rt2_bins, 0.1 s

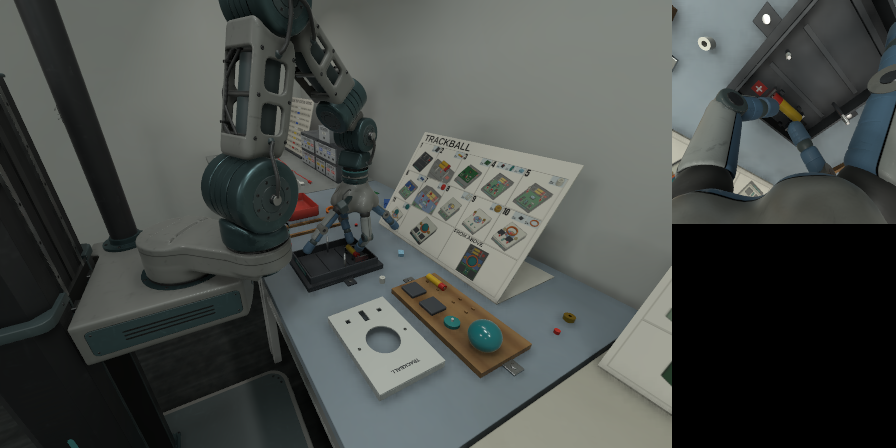R 430 2 849, 0 0 -100, -3 100 1, 22, tips 0 -21 156, 123 0 138, 0 20 155, -123 0 139. Base. Camera 118 -572 1224, 37 81 -45, 90 -43 -2

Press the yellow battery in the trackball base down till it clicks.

0 128 128 128 128 128 128 223 128 121 130 130 128 126 128 138 132 126 128 126 128 128 128
